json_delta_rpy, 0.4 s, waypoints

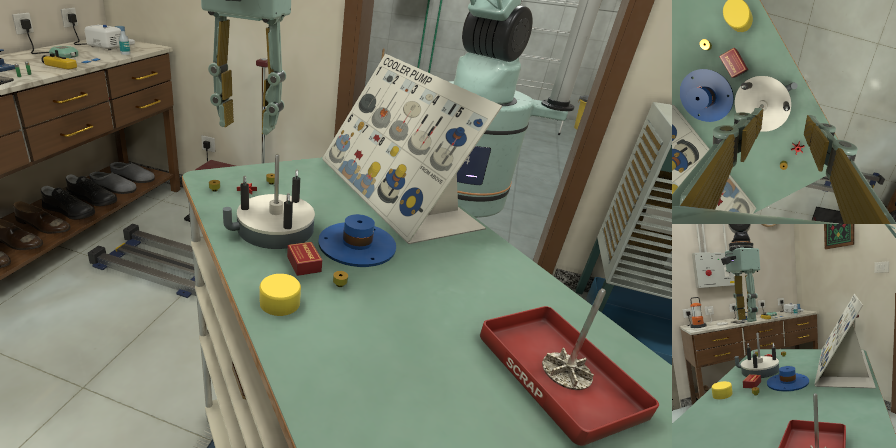R 782 -344 224, 1 -1 -100, 10 -100 1, 66. Camera 1507 66 499, -82 -26 -50, -35 93 8

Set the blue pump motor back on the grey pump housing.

{"arm": {"position": {"x": -11.1, "y": 69.1, "z": 4.5}, "rotation": {"roll": 0.2, "pitch": 0.5, "yaw": 0.0}, "grip": 0.42}}
